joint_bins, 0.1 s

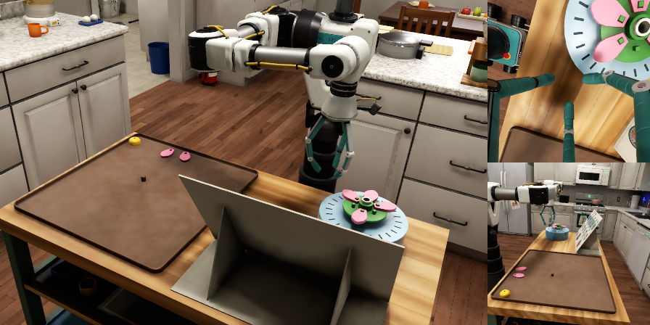R joints 94 10 -82 93 -88 97 -85, 430 116 144, 1 0 -100, 98 -19 1, 44, tips 0 -28 199, 24 15 199, -24 15 199. Torso joints 343. Base. Camera 1444 299 728, -80 -33 -50, -41 91 5

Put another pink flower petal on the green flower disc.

126 143 129 140 128 128 135 64 128 128 128 128 128 128 128 128 128 128 128 128 128
